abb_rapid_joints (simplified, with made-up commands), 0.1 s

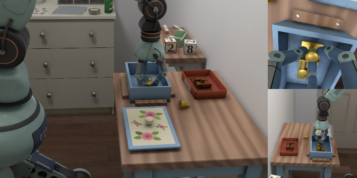R joints -10 9 119 -3 41 -156, 377 68 47, 0 0 -100, -98 20 0, 20, tips 0 -19 146, 15 9 146, -15 9 146. Torso joints 149. Base. Camera 346 -911 541, -1 88 -47, 100 3 2
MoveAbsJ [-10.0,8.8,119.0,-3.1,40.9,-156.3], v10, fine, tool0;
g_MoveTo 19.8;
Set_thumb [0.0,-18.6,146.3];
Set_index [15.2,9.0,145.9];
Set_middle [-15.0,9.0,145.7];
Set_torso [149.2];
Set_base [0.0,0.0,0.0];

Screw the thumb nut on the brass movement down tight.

MoveAbsJ [-10.1,8.6,119.0,-3.1,41.1,-139.2], v10, fine, tool0;
g_MoveTo 4.8;
Set_thumb [0.0,-4.2,138.8];
Set_index [-2.2,-1.5,135.5];
Set_middle [2.0,-1.0,135.7];
Set_base [-0.1,-0.1,0.0];
